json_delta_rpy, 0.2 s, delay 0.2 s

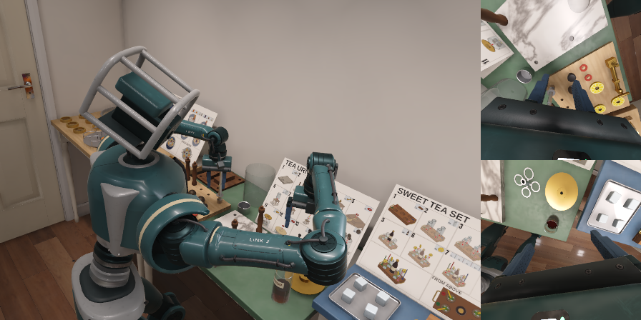R 439 -233 285, 0 1 -100, 67 -74 0, 110. L 392 239 180, 0 -1 -100, -84 54 -1, 45. Base. Camera -192 -808 907, 49 74 -45, 85 -52 7

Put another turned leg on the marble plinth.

{"left": {"position": {"x": 6.5, "y": 46.8, "z": -1.4}, "rotation": {"roll": 0.2, "pitch": 0.3, "yaw": 0.0}}}
